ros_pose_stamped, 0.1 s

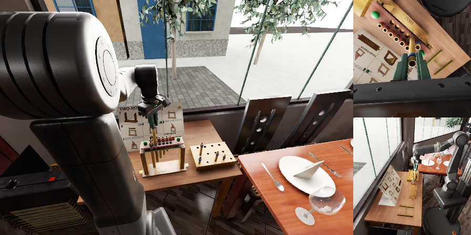R 387 -209 369, 0 0 -100, -43 90 0, 14. Base. Camera -94 -45 766, 70 -41 -59, -51 -86 0
pose: {position: {x: 0.3874, y: -0.2086, z: 0.3687}, orientation: {x: -0.222, y: 0.975, z: 0.000, w: 0.001}}
gripper: {position: 0.0142}
base: {forward: 0.0000, left: 0.0000, turn_left: 0.000}

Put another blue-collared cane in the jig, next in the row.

pose: {position: {x: 0.3869, y: -0.2086, z: 0.3554}, orientation: {x: -0.222, y: 0.975, z: 0.000, w: 0.001}}
gripper: {position: 0.0091}
base: {forward: 0.0000, left: -0.0001, turn_left: 0.000}
